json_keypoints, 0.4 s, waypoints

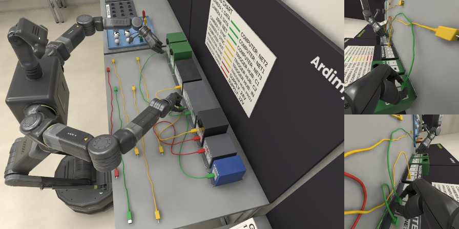R 648 -119 930, 71 0 -71, 0 100 0, 5, tips 16 33 124, 16 59 126, 7 45 63, -10 43 56, -22 41 51. L 653 386 930, 71 0 -71, 0 100 0, 4, tips 16 -33 124, 16 -60 125, 7 -45 63, -11 -43 56, -22 -42 51. Base. Camera 431 -819 1777, 15 61 -78, 97 -23 0
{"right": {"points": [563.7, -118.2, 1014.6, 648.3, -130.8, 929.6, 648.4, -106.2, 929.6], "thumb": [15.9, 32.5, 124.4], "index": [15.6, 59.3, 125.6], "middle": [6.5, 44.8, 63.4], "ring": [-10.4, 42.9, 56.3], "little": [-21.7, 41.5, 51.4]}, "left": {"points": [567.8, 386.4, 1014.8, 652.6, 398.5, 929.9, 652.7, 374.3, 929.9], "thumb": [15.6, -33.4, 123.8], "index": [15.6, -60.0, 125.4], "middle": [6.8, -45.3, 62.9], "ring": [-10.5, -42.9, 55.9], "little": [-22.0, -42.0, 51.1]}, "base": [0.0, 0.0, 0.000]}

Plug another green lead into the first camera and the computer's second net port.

{"right": {"points": [570.7, -118.2, 1016.5, 654.2, -126.8, 930.3, 654.5, -106.8, 930.8], "thumb": [16.1, 39.6, 122.6], "index": [16.7, 51.9, 123.4], "middle": [6.4, 44.9, 63.1], "ring": [-10.7, 42.1, 56.8], "little": [-21.2, 41.5, 51.7]}, "left": {"points": [572.1, 390.2, 1014.2, 657.2, 396.3, 929.2, 656.8, 376.3, 929.8], "thumb": [16.3, -40.2, 121.8], "index": [16.6, -52.6, 123.1], "middle": [6.8, -45.3, 62.8], "ring": [-10.7, -43.1, 55.7], "little": [-21.6, -42.0, 51.0]}}
